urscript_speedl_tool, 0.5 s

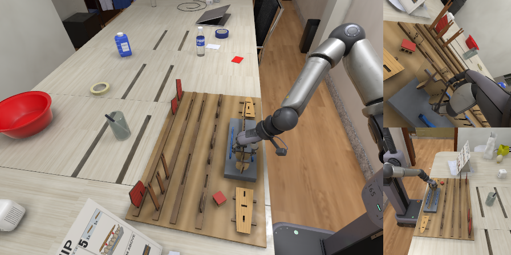R 157 609 442, 1 100 2, -98 0 20, 31, tips 13 10 104, 12 70 105, 5 38 52, -9 36 46. Base. Camera 711, -4 73 69, 100 5 0

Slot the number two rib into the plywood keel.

speedl(in_tool([0.000, 0.001, -0.003, 0.00, 0.00, 0.00]), a=5)
rq_move(141)
set_thumb([0.000, -0.032, 0.003])
set_index([-0.003, 0.031, 0.002])
set_middle([0.000, 0.000, 0.000])
set_ring([0.000, 0.000, 0.000])
set_base([0.000, 0.000, 0.000])
